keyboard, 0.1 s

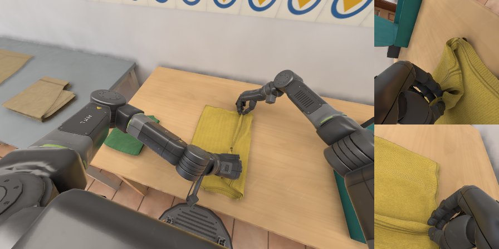R 257 533 463, -4 99 -11, -79 4 62, 0, tips 14 41 123, 22 55 125, 4 57 126, -13 58 123, -29 59 110. L 135 533 196, 16 86 48, -96 1 29, 3, tips 16 -42 122, 21 -59 125, 4 -60 124, -13 -60 122, -29 -62 110. Base. Head 18 51. Camera 566, -1 80 59, 100 2 0

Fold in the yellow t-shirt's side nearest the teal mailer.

R> a1 f1 z37 thumb 0 -2 0 index 0 2 -1 middle 0 3 -1 L> a1 k2 j1 z36 thumb 0 1 0 ring 0 -2 0 little 0 -2 0
